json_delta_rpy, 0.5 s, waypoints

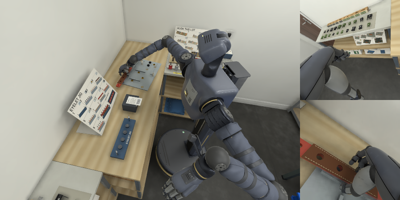R 503 -580 46, 2 1 -100, 88 -48 1, 34, tips 15 13 124, 15 81 126, 6 44 74, -10 41 66, -21 39 59. L 327 442 316, 0 0 -100, -97 -26 0, 96, tips 15 12 123, 21 -106 124, 4 -106 125, -13 -107 122, -28 -104 102. Base. Camera 475 560 990, -13 -64 -76, -98 17 2

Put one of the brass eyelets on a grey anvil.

{"right": {"position": {"x": 0.1, "y": -0.2, "z": 77.3}, "grip": 0.35, "thumb": {"thumb_x": -0.7, "thumb_y": -0.1, "thumb_z": 0.0}, "index": {"index_x": 0.0, "index_y": 0.2, "index_z": 0.0}, "middle": {"middle_x": 0.0, "middle_y": 0.0, "middle_z": 0.1}, "ring": {"ring_x": 0.0, "ring_y": 0.0, "ring_z": 0.3}, "little": {"little_x": 0.0, "little_y": 0.0, "little_z": 1.0}}, "left": {"position": {"x": -0.1, "y": 0.1, "z": 0.0}}}
